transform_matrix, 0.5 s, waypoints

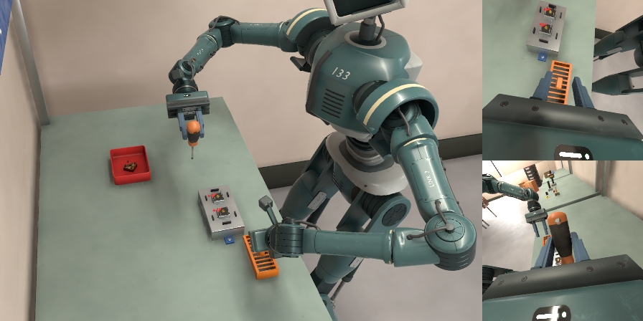R 462 -41 256, 12 95 -30, 99 -14 -4, 32. L 355 212 97, -5 -71 -71, -100 8 0, 40. Base. Camera 726 953 1000, -29 -72 -63, -94 34 4
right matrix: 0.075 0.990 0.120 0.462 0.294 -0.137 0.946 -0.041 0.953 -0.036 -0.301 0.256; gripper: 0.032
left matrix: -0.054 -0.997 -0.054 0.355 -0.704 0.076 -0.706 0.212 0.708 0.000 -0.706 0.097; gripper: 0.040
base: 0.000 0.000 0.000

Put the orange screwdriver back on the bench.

right matrix: -0.001 0.999 -0.033 0.382 0.742 0.023 0.670 -0.163 0.670 -0.024 -0.742 0.172; gripper: 0.000
left matrix: -0.056 -0.997 -0.054 0.355 -0.705 0.078 -0.705 0.212 0.707 -0.002 -0.707 0.097
